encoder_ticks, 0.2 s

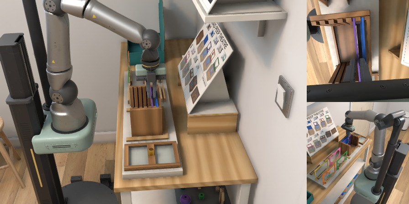R joints 19 1 0 114 0 65 -109, 405 -120 176, 0 0 -100, 100 0 0, 10. Torso joints 409. Camera 374 -1285 871, 3 85 -53, 100 -5 -3
2260,2056,2052,3351,2051,2786,812,10,409

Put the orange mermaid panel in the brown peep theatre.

2245,2030,2064,3337,2051,2827,839,10,409
